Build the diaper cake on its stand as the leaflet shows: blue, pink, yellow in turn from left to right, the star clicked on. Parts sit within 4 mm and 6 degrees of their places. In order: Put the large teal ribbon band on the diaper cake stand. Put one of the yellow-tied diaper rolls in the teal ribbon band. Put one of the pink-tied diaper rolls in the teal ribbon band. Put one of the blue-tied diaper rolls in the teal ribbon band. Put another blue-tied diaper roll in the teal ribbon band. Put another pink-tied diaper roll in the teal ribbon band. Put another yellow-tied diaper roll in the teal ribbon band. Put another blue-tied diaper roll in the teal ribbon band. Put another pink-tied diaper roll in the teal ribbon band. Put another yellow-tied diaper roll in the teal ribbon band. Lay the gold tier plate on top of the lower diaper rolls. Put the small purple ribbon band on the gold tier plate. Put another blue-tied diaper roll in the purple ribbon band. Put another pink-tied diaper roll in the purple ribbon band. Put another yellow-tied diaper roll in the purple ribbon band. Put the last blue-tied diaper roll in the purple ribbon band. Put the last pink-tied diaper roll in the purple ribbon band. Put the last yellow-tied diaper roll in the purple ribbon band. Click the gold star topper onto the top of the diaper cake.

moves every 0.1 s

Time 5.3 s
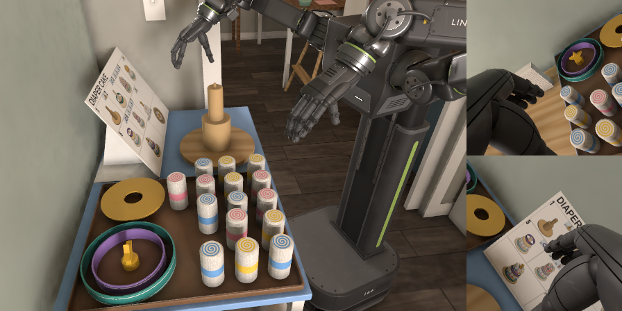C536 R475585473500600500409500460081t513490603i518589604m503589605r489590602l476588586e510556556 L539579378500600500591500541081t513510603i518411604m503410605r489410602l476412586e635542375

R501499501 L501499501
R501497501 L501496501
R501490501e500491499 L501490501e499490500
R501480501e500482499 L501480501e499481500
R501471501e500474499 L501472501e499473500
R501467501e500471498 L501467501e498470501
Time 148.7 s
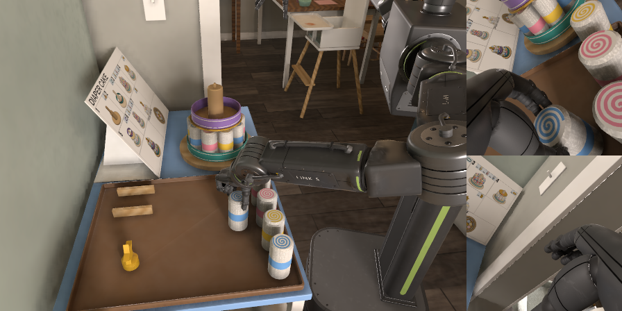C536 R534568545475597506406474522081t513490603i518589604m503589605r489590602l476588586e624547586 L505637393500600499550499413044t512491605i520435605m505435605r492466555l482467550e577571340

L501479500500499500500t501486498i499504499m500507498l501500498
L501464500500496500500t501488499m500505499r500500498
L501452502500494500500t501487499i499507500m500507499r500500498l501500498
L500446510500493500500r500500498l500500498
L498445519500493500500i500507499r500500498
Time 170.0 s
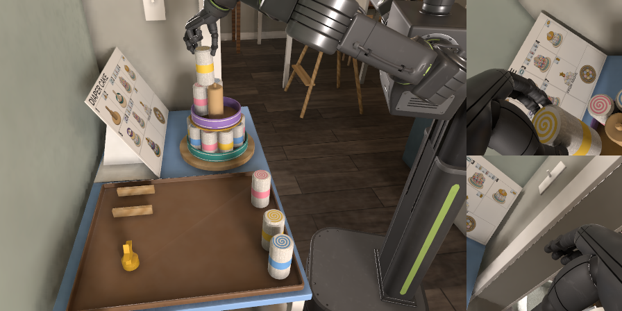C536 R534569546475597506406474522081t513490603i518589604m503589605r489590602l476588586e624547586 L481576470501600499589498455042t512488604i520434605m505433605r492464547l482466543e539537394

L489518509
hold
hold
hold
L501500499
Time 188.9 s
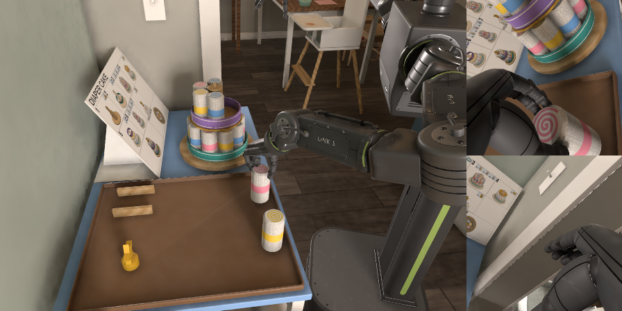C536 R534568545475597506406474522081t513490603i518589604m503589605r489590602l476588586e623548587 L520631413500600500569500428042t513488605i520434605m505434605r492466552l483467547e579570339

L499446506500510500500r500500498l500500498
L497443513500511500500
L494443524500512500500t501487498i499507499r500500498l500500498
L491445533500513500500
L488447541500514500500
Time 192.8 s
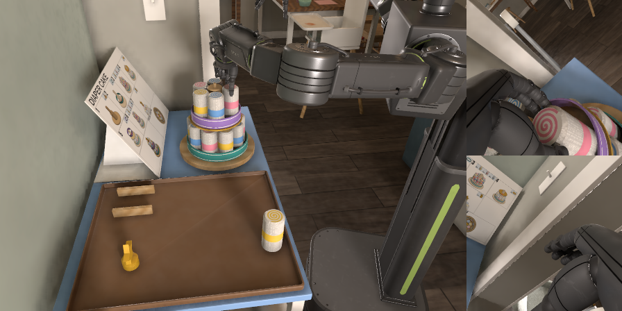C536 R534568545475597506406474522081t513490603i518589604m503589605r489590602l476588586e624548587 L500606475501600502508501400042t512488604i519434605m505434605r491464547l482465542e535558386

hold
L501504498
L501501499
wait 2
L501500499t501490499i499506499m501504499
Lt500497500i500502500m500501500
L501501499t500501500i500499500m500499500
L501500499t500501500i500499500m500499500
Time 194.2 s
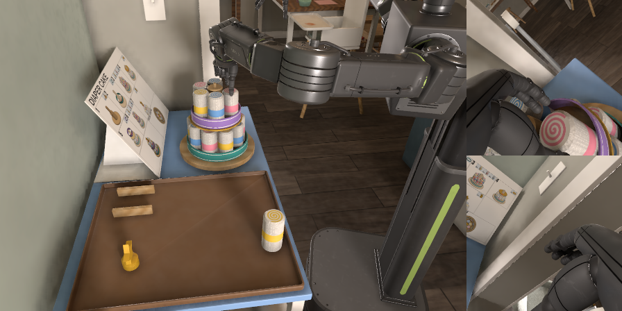C536 R534568545475597506406474522081t513490603i518589604m503589605r489590602l476588586e624548587 L500604475501600502508502400055t512495605i520427606m505427605r491465548l482465543e535557385

L504468487500499500500r500501504l500501505
L508470473l500501504
L512478459500498500500r500500502l500500503
L516490445500498500500e524499453
L518501436499497500500r500500502l501500501
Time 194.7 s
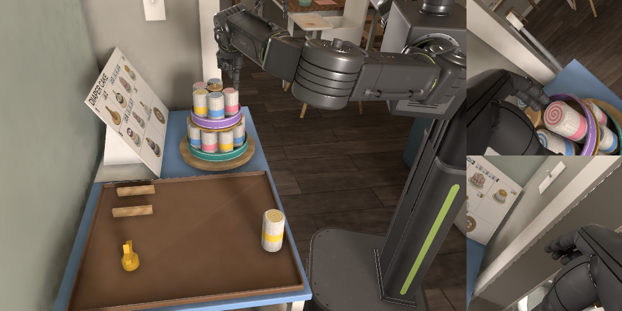C536 R534569545475597506406474522081t513490603i518589604m503589605r489590602l476588586e624548587 L504594461500600502510502401061t512498605i520424605m505424605r492466553l481466549e541553375

L520510431499497500500t500499500
L520516430499497499500r500500502
L520519430499497499500l500500501
L520521431499497499500
L520523431499497499500r500500501
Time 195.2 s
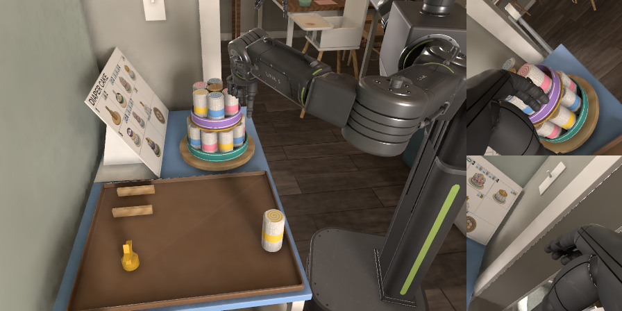C536 R534568545475597506406474522081t513490603i518589604m503589605r489590602l476588586e624548587 L511600433500600502515502401061t512497605i520424605m505424605r492466555l482467550e557560353

L520524432499497500500
L520524432499497500500
L520524432499497500500
L520525432499497499500
L520527432499497499500
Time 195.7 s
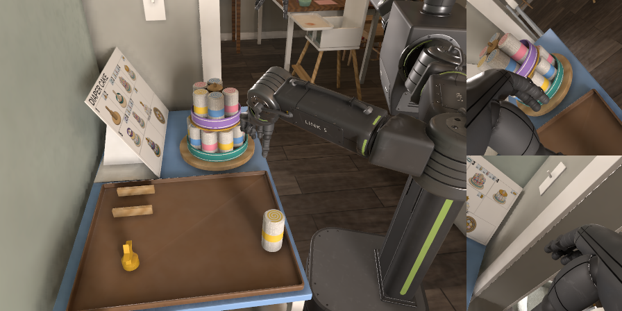C536 R534568545475597506406474522081t513490603i518589604m503589605r489590602l476588586e624548587 L519610406500600501520501402060t512497605i520424605m505424605r492466555l482467550e579568339

L519529434499497499500
L519532435499497500500
L517536441499497500500e539510493
Re500497499 L515540449e530510496
L511539465
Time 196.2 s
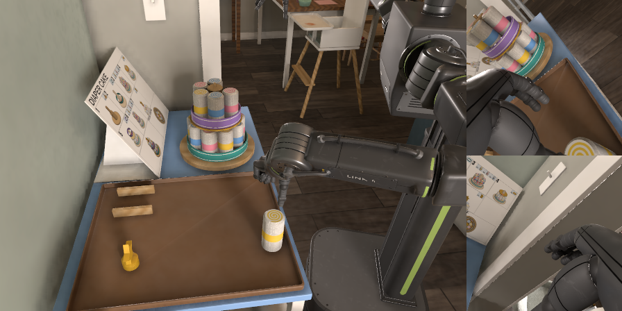C536 R534568545475597506406474522081t513490603i518589604m503589605r489590602l476588586e624548587 L525623383500600501523501403060t512497605i520424605m505424605r492466555l482467550e597572334

L507536480499499500500
L504525491
hold
hold
hold
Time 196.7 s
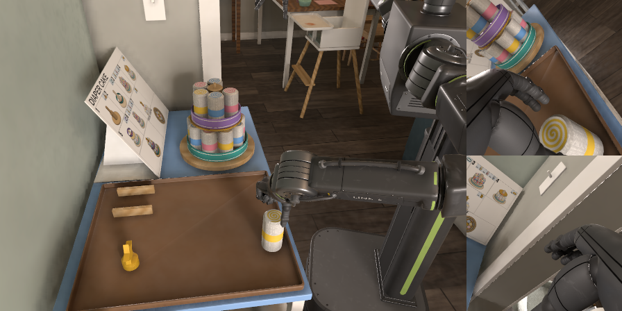C536 R534568545475597506406474522081t513490603i518589604m503589605r489590602l476588586e624547586 L527632378500600500524500403060t512497605i520424605m505424605r492466555l482467550e599573334

hold
hold
hold
L501499501
L501499502
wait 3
L500509500t500497500i500502500m500503500
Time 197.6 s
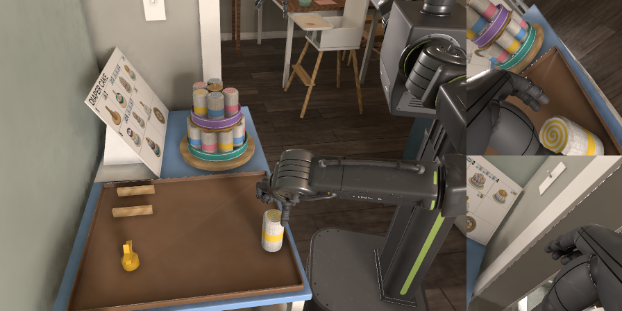C536 R534568545475597506406474522081t513490603i518589604m503589605r489590602l476588586e624547586 L527632378500600500524500403060t512497605i520424605m505424605r492466555l482467550e598573334

L500517500499500499500t500492500i500508500m500508500
L500517500t500488500i500511500m500511500
L500511500t500498500i500501500m500501500
L501505500500500500500t501493500i500502500m500503500r500500499l500500499
Lt501490499i500503500m500505499r500500497l500500498
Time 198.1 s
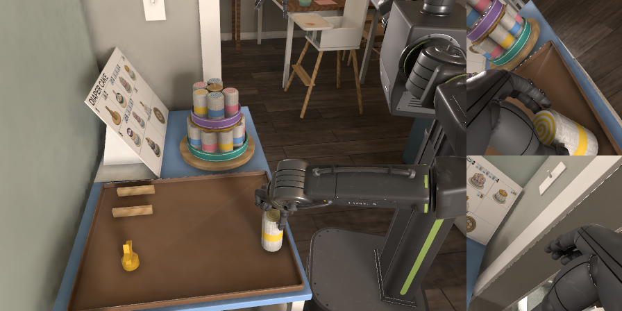C536 R534568545475597506406474522081t513490603i518589604m503589605r489590602l476588586e624547586 L526638378501600500524499403044t513488605i520431606m505432605r492466555l482467550e596573334

Lt501488498i500506499m500507498l501500498
L501498500t500489498i500506499m500508498l501500498
L501490500t500489498i500505499m500510498r500500498l501499498
L501479500r500500498
L501464501500498500500r500500498l500500498
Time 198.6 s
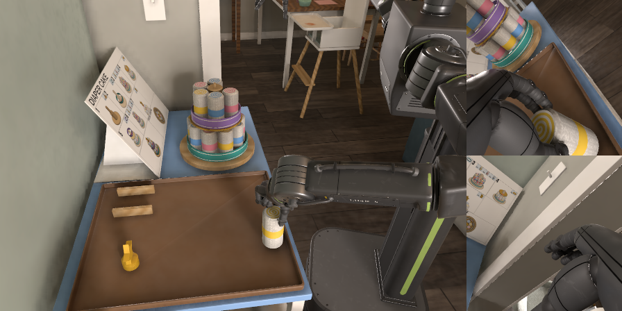C536 R534568545475597506406474522081t513490603i518589604m503589605r489590602l476588586e624547586 L526635378501600500524500403040t513487604i520436605m505433605r492466551l482466547e597573334

L501453502r500500498l500500498
L499447509500497500500
L496447519t499488498i499503500r500499498l500500498
L493450533500497500500
L490454545500497500500
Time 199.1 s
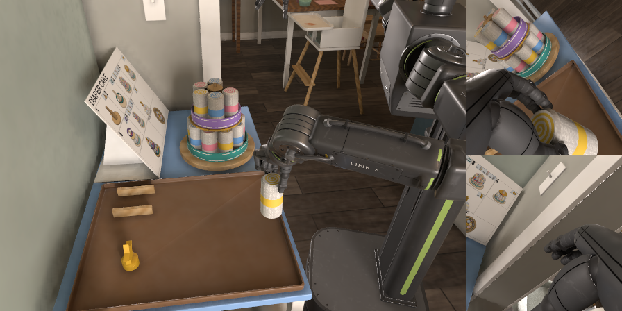C536 R534568545475597506406474522081t513490603i518589604m503589605r489590602l476588586e624547586 L524614385500600499528499404040t513487604i520436605m505433605r492465549l482466544e597571334

L488458554500497500500r500499498l500499499
L487462559500497500500
L487465562501497500500
L487467564501496500500
L486469565501496500500e450481522
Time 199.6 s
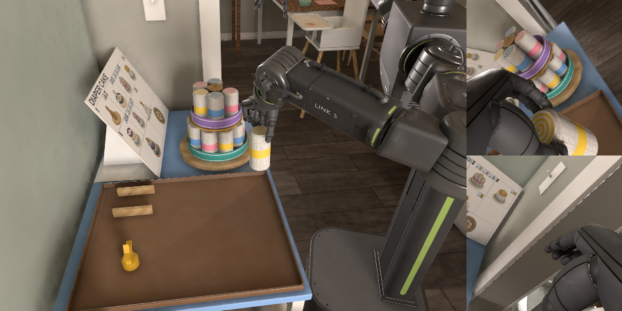C536 R534568545475597506406474522081t513490603i518589604m503589605r489590602l476588586e624547586 L518599409501600499532499405039t513486604i519436605m505433605r492464547l482465543e581567338

L486470565501496500500e449478526
L486471565501496501500e450475531
L486471565501496501500e451473536
L486471565500496501500
L486472566500496501500
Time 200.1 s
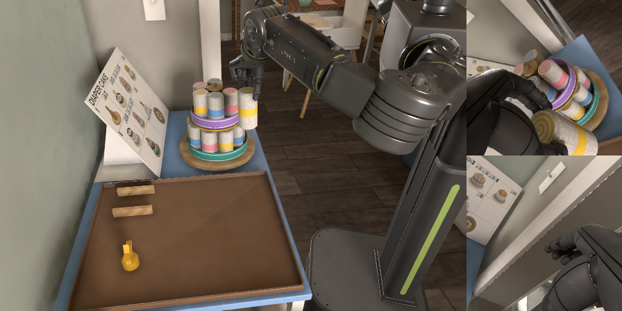C536 R534568545475597506406474522081t513490603i518589604m503589605r489590602l476588586e624547586 L512587435501600499537499407039t513486604i519436605m505433605r492464547l482465543e560557351

L486472566501496501500
L485473566501496501500
L485474566501496501500e466474555
L485476566501496501500e470475559
L485479567501496501500e474477562
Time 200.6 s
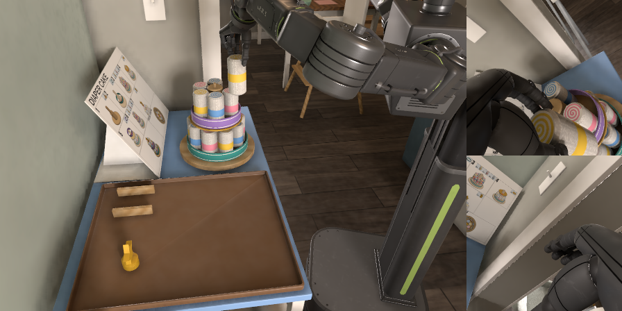C536 R534569545475597506406474522081t513490603i518589604m503589605r489590602l476588586e624547586 L506577462501600499542499409039t513486604i519436605m505433605r492464547l482465543e545546372

L485483567501496501500e477482564
L486492563e481488561
L487502556500497501500e485494555
L490515542e489502540
L493523528501498501500
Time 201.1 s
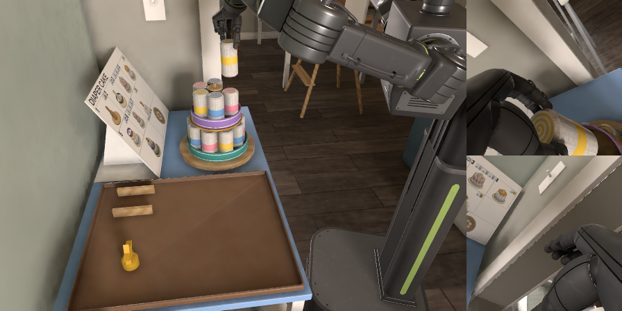C536 R534569546475597506406474522081t513490603i518589604m503589605r489590602l476588586e624547586 L500576486501600499546498411039t513486604i519436605m505433605r492464547l482465543e537541395

L496520514
hold
hold
L501501499
hold
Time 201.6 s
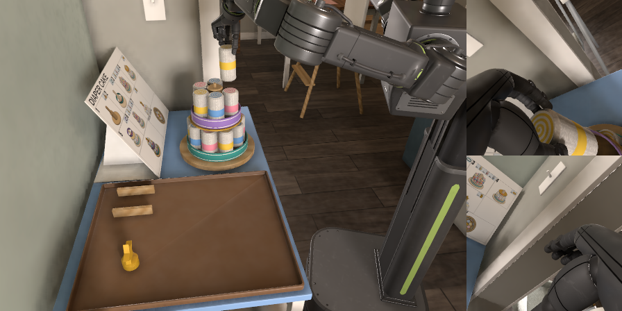C536 R534568545475597506406474522081t513490603i518589604m503589605r489590602l476588586e624547586 L499580489500600500547500412039t513486604i519436605m505433605r492464547l482465543e536543398

hold
L503501497500500502500
L505504496500500504500
L505513496
L504524497
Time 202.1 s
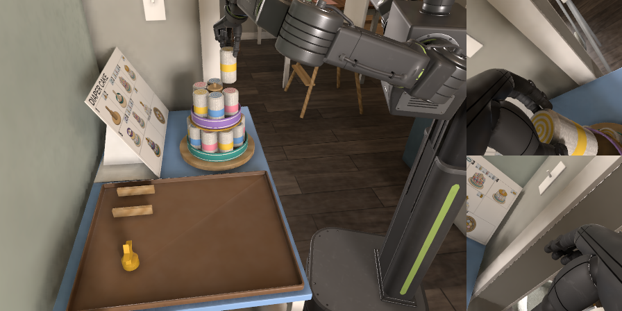C536 R534569545475597506406474522081t513490603i518589604m503589605r489590602l476588586e624547586 L500582488497600500547501412039t513486604i519436605m505433605r492464547l482465543e536543396

L502538498
L501546498e495517498
L501547499
L501542498
L502535499
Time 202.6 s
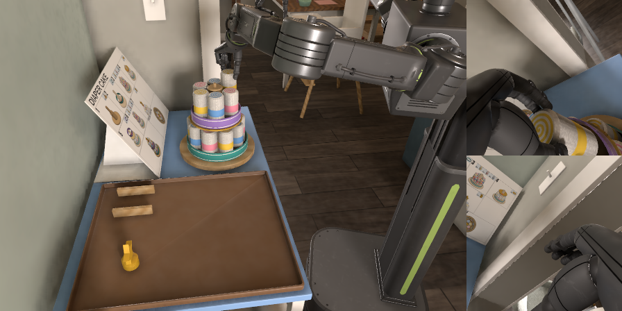C536 R534569545475597506406474522081t513490603i518589604m503589605r489590602l476588586e624547586 L500599488497600500547501412039t513486604i519436605m505433605r492464547l482465543e534550395

L502529499
L502522499
L502517499
hold
hold
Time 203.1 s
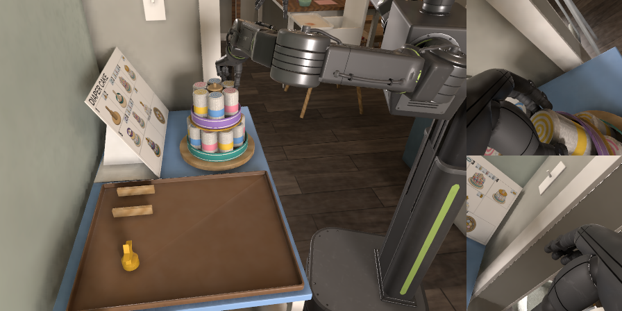C536 R534569545475597506406474522081t513490603i518589604m503589605r489590602l476588586e624547586 L501608488497600500547501412039t513486604i519436605m505433605r492464547l482465543e533554396

L501501499
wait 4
L501500498
L501500497
hold
hold
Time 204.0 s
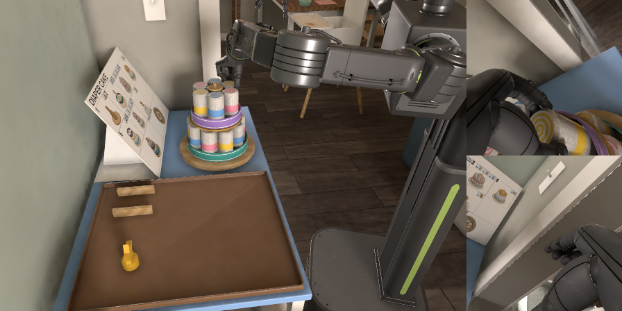C536 R534568545475597506406474522081t513490603i518589604m503589605r489590602l476588586e624547586 L501608488497600500547501412039t513486604i519436605m505433605r492464547l482465543e533554395

hold
L501501499t499491499i500502500m500507499
L502501500t500497500i500501500m500502500
L504501501t500501500i500499500m500499500
L506500502t500501500i500499500m500499500
L509496503t500502500i500498500m500498500
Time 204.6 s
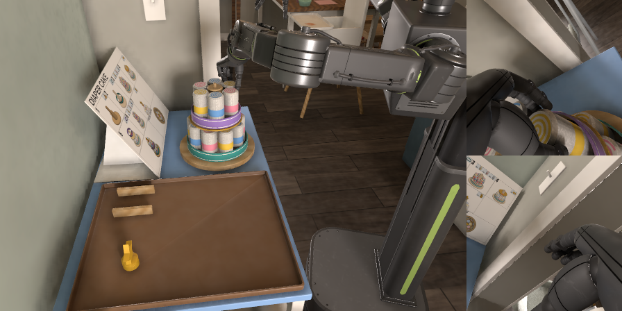C536 R534569545475597506406474522081t513490603i518589604m503589605r489590602l476588586e624547586 L502609488497600500547501412042t513488604i520435605m505431605r492464547l482465543e533555396

L511490504t500503500i500497500m500498500
L512482504t500503500i500496500m500497500e502488503
L511477504t500503500i500496500m500499500r500500503l500500502e503485503
L508480502i500497500r500501503l500501503
Lr500502506l501502505
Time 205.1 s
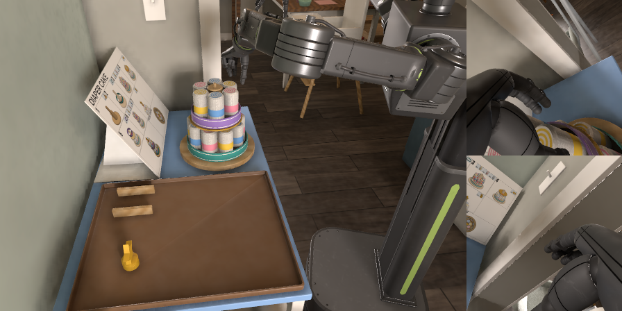C536 R534568545475597506406474522081t513490603i518589604m503589605r489590602l476588586e624547586 L505602490497600500547501412049t512491604i520430605m505429605r492465550l482466545e534550396

Lr500500504l500501503
Lr500500503l500500503
Lr500500502l500500501
Lr500501502l500500501
L500493497500499500500t500494500i500506500m500506500l501501502
L497482492501497500500t500488500i500511500m500511500r500500501
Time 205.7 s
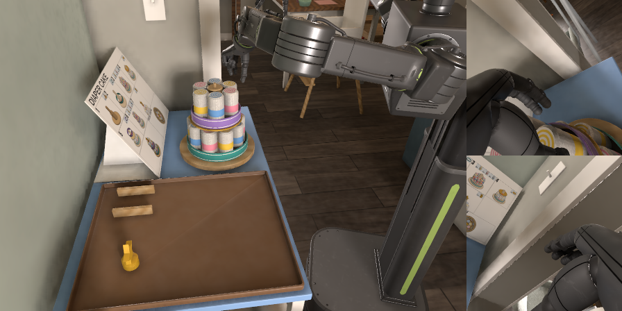C536 R534569545475597506406474522081t513490603i518589604m503589605r489590602l476588586e624547586 L505601490497600500547501412044t512489604i520433605m505432605r492466555l482467550e534549396

L493474482501495501500t500496500i500505500m500506500
L487472470501493501500t500495500i500502500l500500499
L481480457501490501500t500499500i500502500m500502500l500499500
L475489446502488501500t500497500i500504500m500505500e512501461
L472500439502486501500t500499500i500501500m500501500e514505458
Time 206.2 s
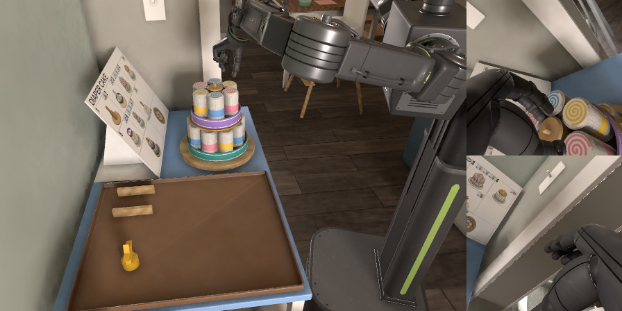C536 R534568545475597506406474522081t513490603i518589604m503589605r489590602l476588586e624547586 L498593475496600501558504418030t512482604i520440605m505440605r492466555l482467550e538547386

L471508436502485501500t501493499i500503499m500503499r500500499l500500499e516509457
L472513436502484501500t500499500i500501500m500501500r499500500l500501500e516512460
L472516437502484501500t500496500i500503500m500503500e517514462
L472518437502484502500t500501500i500500501m501501500r500500501e517515465
L472520437502483502500t500501500e517517468
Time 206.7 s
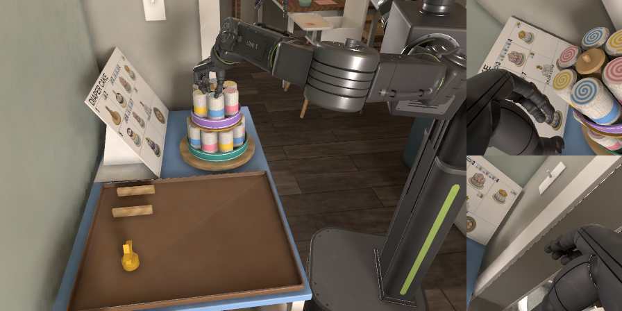C536 R534568545475597506406474522081t513490603i518589604m503589605r489590602l476588586e624547586 L486598450493600504574507433024t513479604i520442606m505442605r492466555l482468550e544552369

L472520438502482502500i500499500e516514473
L472520438501482502500
L472519438501482503500
L472520438501482503500
L472519438501482503500
